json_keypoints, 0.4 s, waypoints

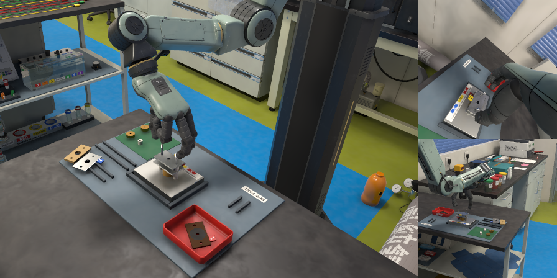R 580 10 125, 2 0 -100, -4 100 0, 75, tips 19 9 149, 31 103 150, 8 103 150, -13 48 79. Base. Camera 1066 585 641, -61 -57 -56, -71 70 8
{"arm": {"points": [578.2, 9.9, 244.6, 582.4, -37.3, 124.5, 578.1, 58.0, 124.8], "thumb": [19.1, 8.7, 148.8], "index": [31.1, 103.2, 149.9], "middle": [8.3, 103.3, 150.0], "ring": [-13.4, 48.4, 78.5]}, "base": [0.0, 0.0, 0.000]}

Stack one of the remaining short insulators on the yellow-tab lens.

{"arm": {"points": [577.1, 2.8, 252.6, 578.3, -38.7, 132.5, 579.6, 45.2, 132.8], "thumb": [19.1, 15.7, 148.8], "index": [31.1, 96.2, 149.9], "middle": [8.3, 96.3, 150.0], "ring": [-13.4, 48.4, 78.9]}, "base": [-0.1, 0.0, 0.000]}
